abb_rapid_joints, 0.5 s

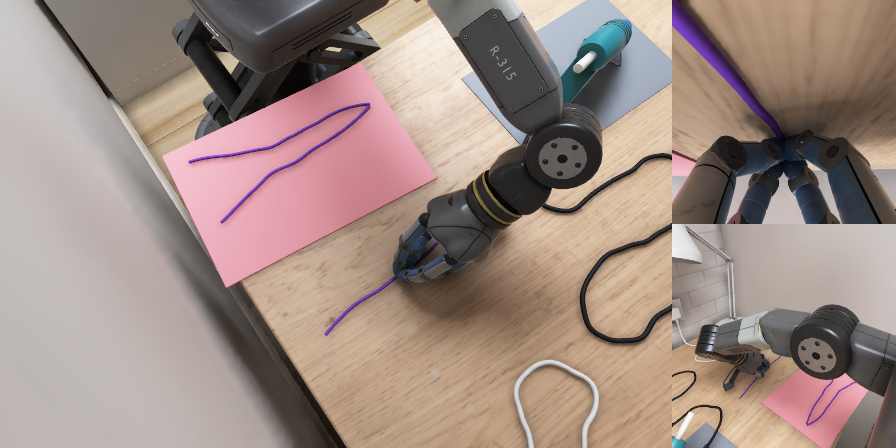R joints -96 72 43 -42 78 69, 117 519 893, 66 -5 -75, 59 66 47, 0, tips 0 -5 121, 6 0 122, 0 4 124, -5 0 125. Torso joints 224. Camera 271 598 1515, -18 -26 -95, -82 57 0
MoveAbsJ [-95.8,71.7,43.0,-41.7,77.8,69.4], vmax, fine, tool0;
g_MoveTo 0.0;
Set_thumb [0.0,-5.1,121.4];
Set_index [6.0,0.0,121.8];
Set_middle [0.0,4.0,124.4];
Set_ring [-5.1,0.0,124.8];
Set_torso [223.5];

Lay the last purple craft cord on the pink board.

MoveAbsJ [-95.7,64.9,49.8,-41.5,77.7,69.3], vmax, fine, tool0;
Set_thumb [0.0,7.4,113.3];
Set_index [-14.9,0.0,107.8];
Set_middle [0.0,-19.9,105.9];
Set_ring [19.8,0.0,105.4];
